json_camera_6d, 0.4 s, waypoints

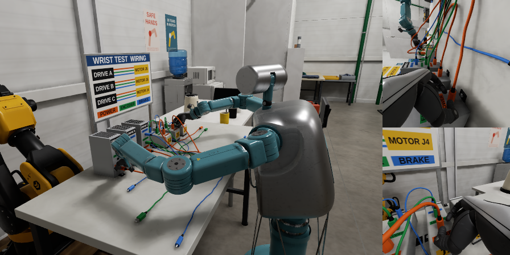R -105 -4 1502, -64 77 -7, -45 -30 84, 11, tips 21 29 107, 17 65 109, 6 45 64. L -316 175 1089, -59 65 48, -41 27 -87, 12, tips 20 -28 108, 18 -64 109, 6 -45 63. Base. Camera 530, -2 -95 -30
{"right": {"position": [-0.105, -0.004, 1.502], "rotation": [-0.629, -0.568, -0.531, -0.446, -0.295, 0.845], "gripper": 0.011, "thumb": [0.021, 0.029, 0.107], "index": [0.017, 0.065, 0.109], "middle": [0.006, 0.045, 0.064]}, "left": {"position": [-0.316, 0.175, 1.089], "rotation": [0.700, 0.706, -0.106, -0.407, 0.273, -0.872], "gripper": 0.012, "thumb": [0.020, -0.028, 0.108], "index": [0.018, -0.064, 0.109], "middle": [0.006, -0.045, 0.063]}, "base": [0.000, 0.000, 0.000]}

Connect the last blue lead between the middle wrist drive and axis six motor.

{"right": {"position": [-0.021, -0.125, 1.507], "rotation": [-0.681, -0.416, -0.602, -0.505, -0.329, 0.798], "gripper": 0.013, "thumb": [0.018, 0.028, 0.107], "index": [0.017, 0.066, 0.108], "middle": [0.006, 0.044, 0.073]}, "left": {"position": [-0.275, 0.142, 1.006], "rotation": [0.754, 0.641, 0.148, -0.054, 0.285, -0.957], "gripper": 0.013, "thumb": [0.017, -0.027, 0.107], "index": [0.017, -0.066, 0.108], "middle": [0.006, -0.043, 0.074]}, "base": [0.000, 0.000, 0.000]}
